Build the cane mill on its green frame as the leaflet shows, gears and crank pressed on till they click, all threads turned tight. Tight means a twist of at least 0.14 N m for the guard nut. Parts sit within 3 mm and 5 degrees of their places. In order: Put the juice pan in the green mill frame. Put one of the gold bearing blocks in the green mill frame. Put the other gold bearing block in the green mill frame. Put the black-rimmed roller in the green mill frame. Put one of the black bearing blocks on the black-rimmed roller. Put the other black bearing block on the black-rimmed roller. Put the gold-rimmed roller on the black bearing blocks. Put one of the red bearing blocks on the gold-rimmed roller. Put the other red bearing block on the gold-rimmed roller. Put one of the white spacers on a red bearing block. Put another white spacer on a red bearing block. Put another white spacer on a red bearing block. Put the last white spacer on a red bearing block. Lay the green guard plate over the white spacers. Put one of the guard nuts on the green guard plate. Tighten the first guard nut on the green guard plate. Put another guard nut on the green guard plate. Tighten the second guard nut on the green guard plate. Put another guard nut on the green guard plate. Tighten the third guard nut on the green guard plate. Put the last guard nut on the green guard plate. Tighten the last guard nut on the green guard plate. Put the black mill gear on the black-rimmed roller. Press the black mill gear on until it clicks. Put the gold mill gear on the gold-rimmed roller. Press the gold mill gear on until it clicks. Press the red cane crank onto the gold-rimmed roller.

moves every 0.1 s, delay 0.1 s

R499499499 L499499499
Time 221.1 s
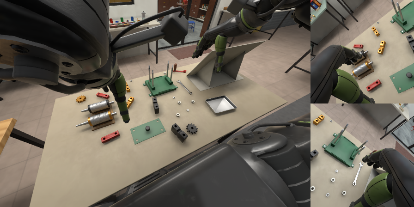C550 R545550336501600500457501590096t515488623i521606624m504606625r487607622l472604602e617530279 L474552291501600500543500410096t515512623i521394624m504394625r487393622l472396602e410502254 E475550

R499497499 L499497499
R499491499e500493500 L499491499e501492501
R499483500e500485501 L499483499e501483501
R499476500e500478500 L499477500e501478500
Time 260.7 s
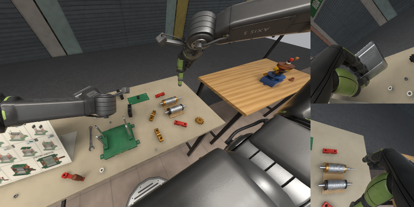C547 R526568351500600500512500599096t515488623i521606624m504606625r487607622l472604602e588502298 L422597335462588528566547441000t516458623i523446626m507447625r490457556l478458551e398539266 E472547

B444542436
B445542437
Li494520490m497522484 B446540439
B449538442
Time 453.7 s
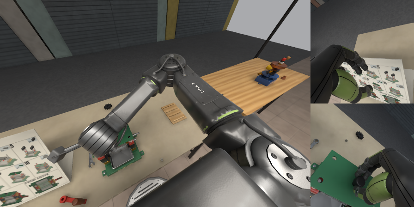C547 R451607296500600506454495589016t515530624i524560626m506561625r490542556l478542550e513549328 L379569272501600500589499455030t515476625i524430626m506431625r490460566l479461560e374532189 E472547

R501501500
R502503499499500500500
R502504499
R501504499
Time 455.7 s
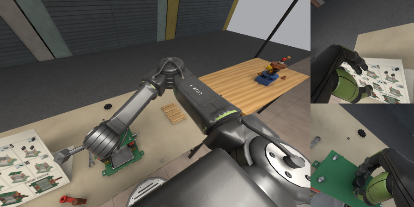C547 R451612296500600505454496589021t514527624i524563626m506564625r490542556l478542550e512552328 L379569272501600500589500455030t515476625i524430626m506431625r490460566l479461560e374532189 E472547

Rt501493500i500511499m500509500r500499504
Ri499506499r500498508l501498506
Rl500499503
Rt500501500
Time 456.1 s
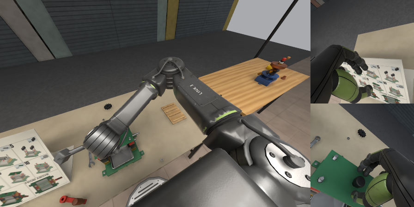C547 R451612296500600505454496589039t515520624i524574625m506573625r490540562l478540555e512552328 L379569272501600500589499455030t515476625i524430626m506431625r490460566l479461560e374532189 E472547

Rr500500502l500500502
Rr500500502
hold
Rl501500502
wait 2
Lt500504501i499495501m500504498
Lt500515502i497483502m499517486
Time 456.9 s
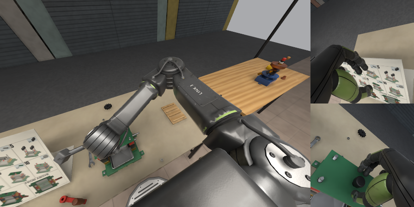C547 R451612296500600505454496589038t515521624i523574625m506573625r490540566l479539559e512552328 L379569272501600500589500455030t515476625i524430626m506431625r490460566l479461560e374532189 E472547

Lt500527500i494472500m499523470
Lt500530498i493472497m500519460
Lt500522497i494482496m501508466
Lm501503484
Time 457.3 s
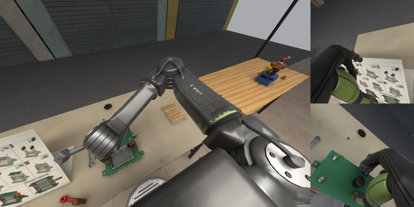C547 R451612296500600505454496589038t515521624i523574625m506573625r490540566l479539559e512552328 L379569272501600500589500455063t515506625i517399625m505456587r490460566l479461560e374532189 E472547

Lm500501494
Lm500500497
hold
hold
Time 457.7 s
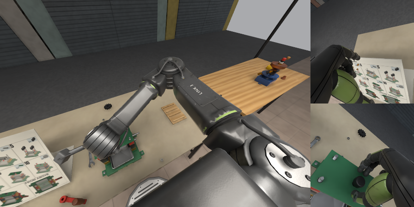C547 R451612296500600505454496589038t515521624i523574625m506573625r490540566l479539559e512552328 L379569272501600500589500455071t515512623i515395624m506457576r490460566l479461560e374532189 E472547

hold
R505490501501501501500 L512504514t500494501i500506501
R510480505500502501500 L523510530500501500500t500484501i500517499
R521474515499505500500 L531515542t500484498i500516497
R534473524499507500500e535473508 L535519548t500487494i500514489
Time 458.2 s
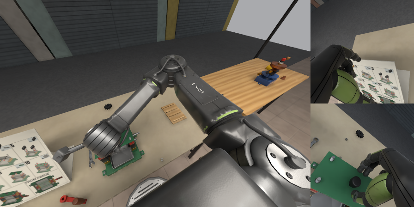C547 R453608297500600506455495589038t515521624i523574625m506573625r490540566l479539559e515550329 L383571278501600500589499455060t515505624i515403625m506456575r490460566l479461560e375528197 E472547

R543474530499509500500e549470509 L534526547500501500500t501488486i501512484
R547475533499511500500 L530534543500502500500t501490485i501511487
R549476533499511500500 L523544539501502500500t501489489i501510494
R549475534500510499500 L517549536501502500500t501488495i501509499
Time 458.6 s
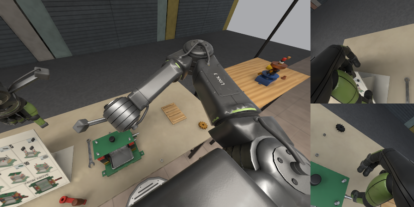C547 R469597309500600504468496595038t515521624i523574625m506573625r490540566l479539559e535539332 L396583298500600499588499453031t516486611i516423609m506456575r490460566l479461560e378523222 E472547

R548476534500511499500 L511552535501502499500i501505500e511521544
R548476534499511500500 L508553536501502499500t500498499i500504500e513524542
R549476535499511500500 L506555536t500501500i500502500
R549476536500511500500 L506555536501501500500t500501500
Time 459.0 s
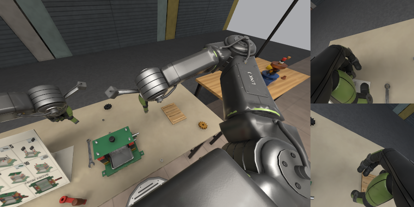C547 R490587324500600502484498599038t515521624i523574625m506573625r490540566l479539559e564537330 L401606315501600499587499451016t517475606i517431608m506457575r490460566l479461560e383532242 E472547

R548475535500511500500 L506554536t500497500
R548475534500511500500 L505554536501501500500t500499499i500502499m500500499
R546476534500510500500 L504552535t501497499i501505499m500500497r500500498l500500498
R542478531500510500500 L504548532501501501500t500499500i500501500m500500499r500500499l500501500
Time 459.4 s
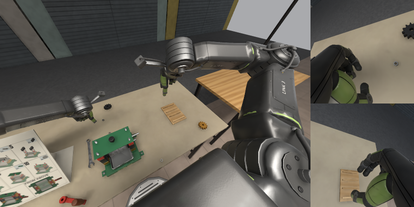C547 R511576340500600501500499600038t515521624i523574625m506573625r490540566l479539559e587540320 L404631331501600499586499449015t517475606i517433608m506457574r490460566l479461560e392548258 E472547

R532483522500508499500 L502536524501501501500t500497499i500502499m500500499r500499499l500500499
R520489513500505499500 L500523515501501500500t500499501i499498501m500500502r500500501l500500501e513528508
R508493506 L498510506e504518501
Lt500501501i500498501
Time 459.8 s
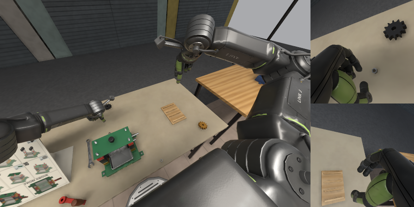C547 R526569350500600500512500599038t515521624i523574625m506573625r490540566l479539559e596542314 L405647343501600499585499448011t517472606i518435607m506457573r490460565l478461559e401562266 E472547

R499498498
hold
hold
hold
